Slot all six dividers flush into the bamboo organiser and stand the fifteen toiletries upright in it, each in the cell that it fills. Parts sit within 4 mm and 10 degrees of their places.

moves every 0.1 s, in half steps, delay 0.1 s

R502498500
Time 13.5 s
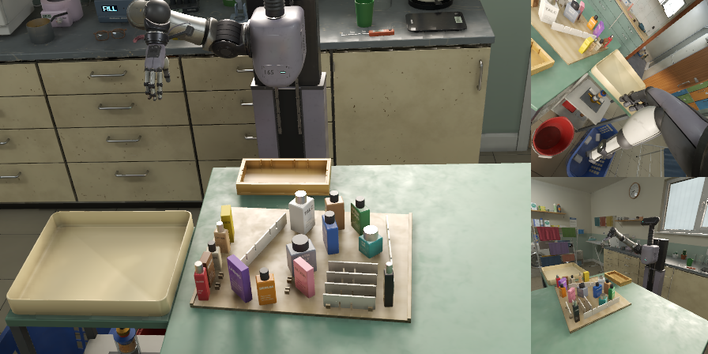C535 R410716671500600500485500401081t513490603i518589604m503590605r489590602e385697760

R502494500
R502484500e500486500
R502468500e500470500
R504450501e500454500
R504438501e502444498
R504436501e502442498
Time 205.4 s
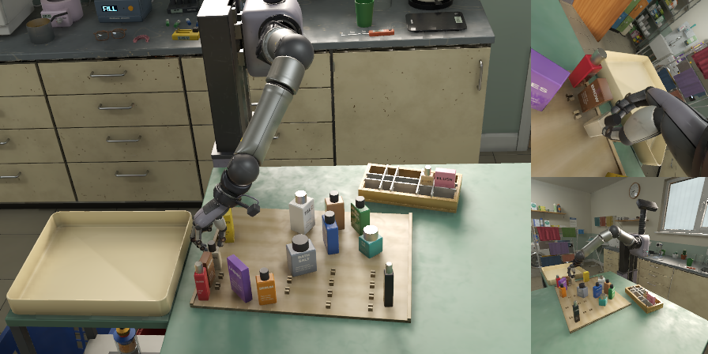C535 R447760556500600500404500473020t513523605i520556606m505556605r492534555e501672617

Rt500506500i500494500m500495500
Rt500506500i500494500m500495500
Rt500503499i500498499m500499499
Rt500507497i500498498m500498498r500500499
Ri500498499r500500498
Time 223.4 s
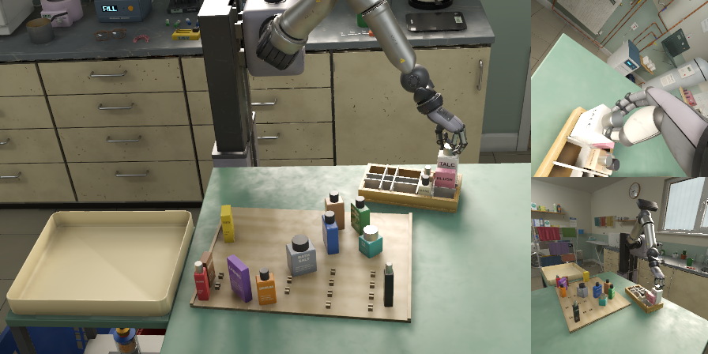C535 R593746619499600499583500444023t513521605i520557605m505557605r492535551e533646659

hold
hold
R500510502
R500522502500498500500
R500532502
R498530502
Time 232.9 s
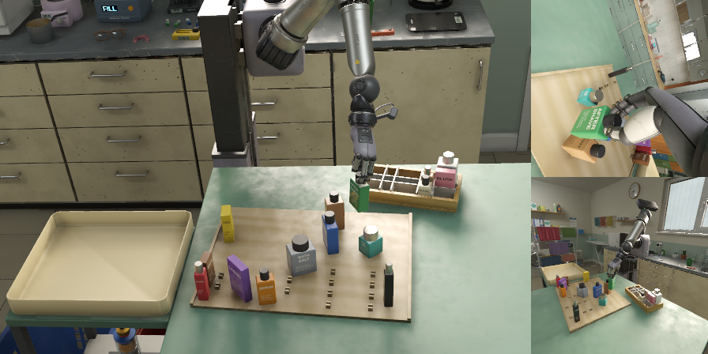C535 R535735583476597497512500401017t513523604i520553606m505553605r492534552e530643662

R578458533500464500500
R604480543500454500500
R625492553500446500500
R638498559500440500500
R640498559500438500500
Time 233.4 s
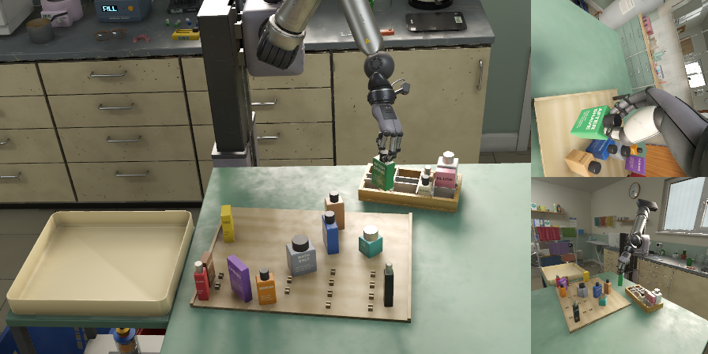C535 R552727590477597491537500407017t513523604i520553606m505553605r492534552e524638667

R631500556500440500500
R616498549500448498500
R597506542500456498500
R583520536500462498500
R562542528500470500500
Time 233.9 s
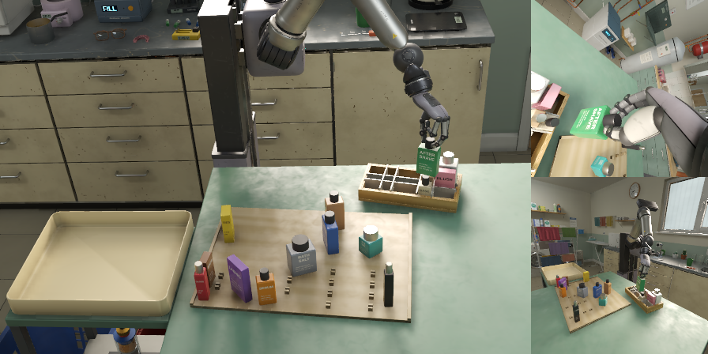C535 R579727600482597482571500430017t513523604i520553606m505553605r492534552e526639665

R542566519500480500500
R520576511
R509570508
R501550504
hold
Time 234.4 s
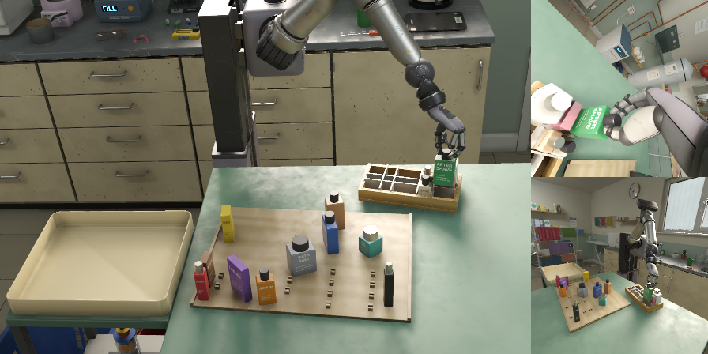C535 R588740604485597480581500441017t513523604i520553606m505553605r492534552e535647663

R496508501
R498500502
hold
hold
R498500500503498496500
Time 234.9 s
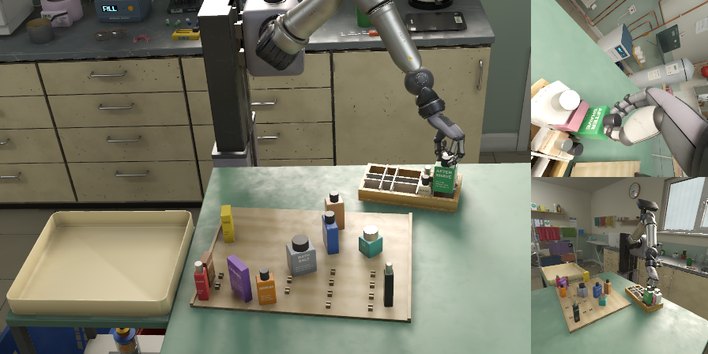C535 R588743604485597480581500441017t513523604i520553606m505553605r492534552e538649664

R498502500505496493500
R498508500
R498514500
R498520502
R500520502
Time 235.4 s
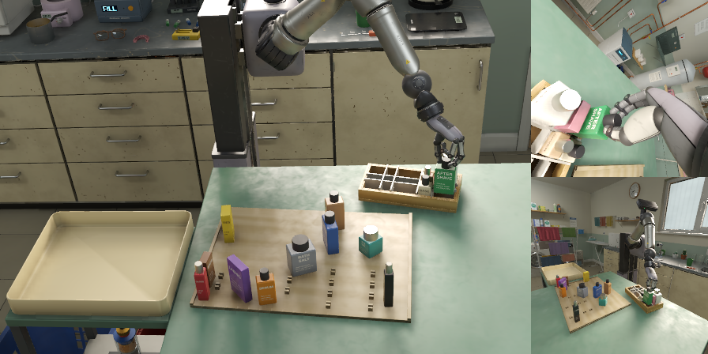C535 R588745604488598482582499442017t513523604i520553606m505553605r492534552e537649662

R500514502
hold
hold
hold
hold
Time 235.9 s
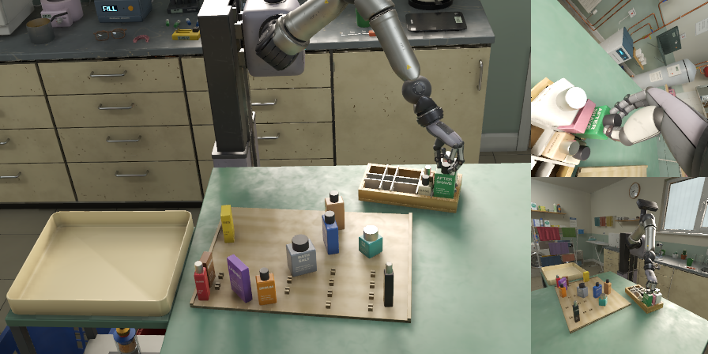C535 R589748603488598482582499442017t513523604i520553606m505553605r492534552e540651662

hold
R500510502
R500522502
R500530502
R500530502
R497520504
R497510504
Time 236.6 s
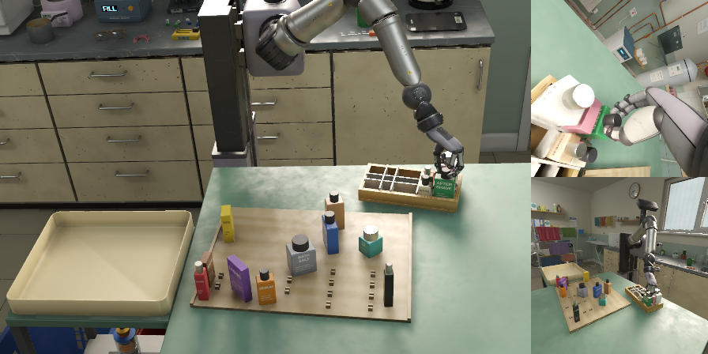C535 R589753603488598482582499442017t513523604i520553606m505553605r492534552e543655663

hold
hold
Rt500503499i500498499m500499500
Rt500501500i500499500
Rt500499500i500501500m500501500
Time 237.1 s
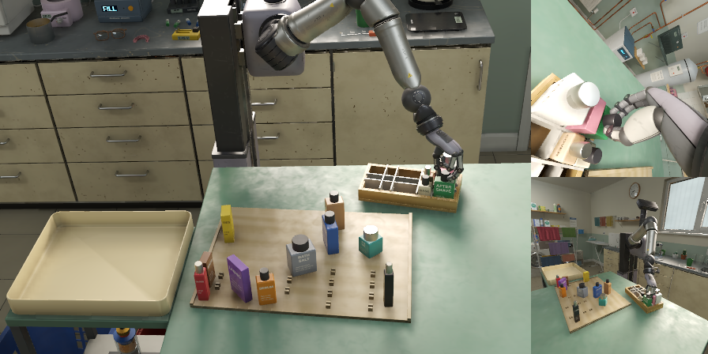C535 R589754604488598482582499442017t513523604i520553605m505553605r492534552e544656663

Rt500498500i500502500m500502500
Rt500497500i500504500m500504500
Rt500496500i500505500m500505500
Rt500498500i500506500m500505500r500500502
Rt500499500i500504500r500500503
Ri500502500
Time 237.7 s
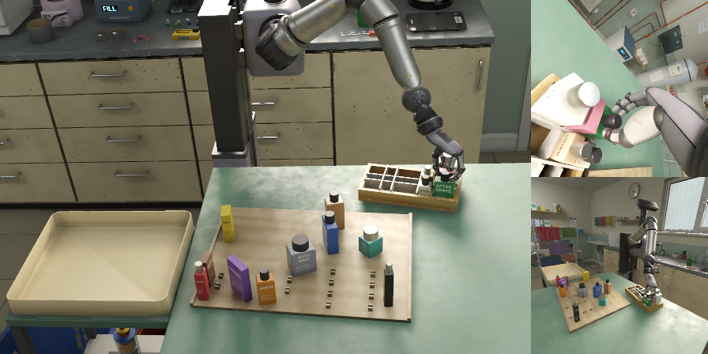C535 R589754604488598482582499442028t512519604i520560606m505559605r492534553e544656663

Rr500500502
R498494502
R496476501
R490454496500504500500i500499500
R465428480502516498500
R431416462502530498500
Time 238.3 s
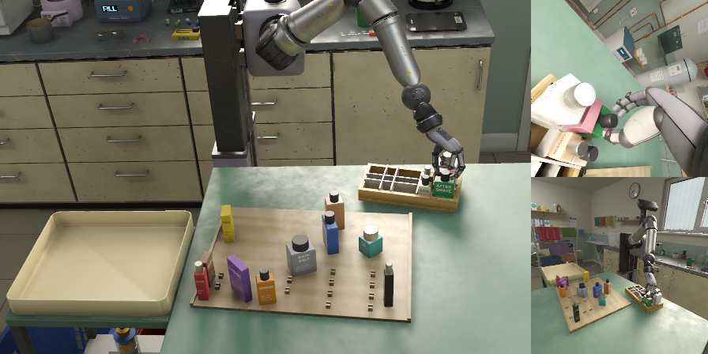C535 R588751603488598482581499442029t512519604i520561606m505560605r492534555e542653663

R394424442505546497500
R372444429505556495500
R359466420505562495500
R355482418503562494500
R353492417503564494500
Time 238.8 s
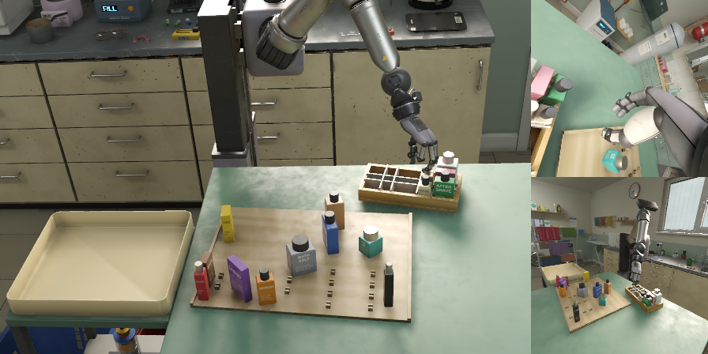C535 R567738591487599489559499419029t512519604i520560606m505560605r492534555e529643659

R351496417503564494500
R351496417503564494500e467504452
R351496417501564494500e464508446
R351498417499564494500
R353498417499564494500
